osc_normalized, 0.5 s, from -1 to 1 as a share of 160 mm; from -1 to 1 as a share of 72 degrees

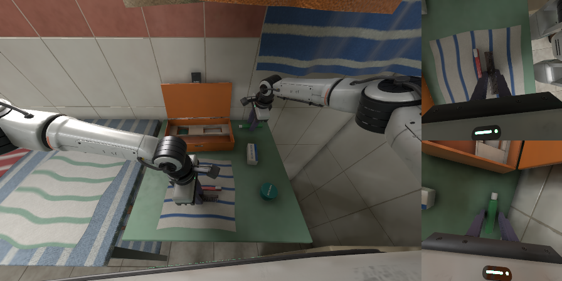R 675 -257 20, 26 0 -96, 96 -1 26, 40. L 327 21 16, -2 -17 -98, -99 12 0, 23. Base. Head -4 49. Camera 147 -6 517, 66 -5 -75, -8 -100 0

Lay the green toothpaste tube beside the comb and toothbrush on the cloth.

[0.004, -0.017, 0.004, 0.000, 0.000, 0.000, 0.65, -0.005, 0.015, 0.061, 0.000, 0.000, 0.000, 0.48, 0.000, 0.000, 0.000, 0.000, 0.000]
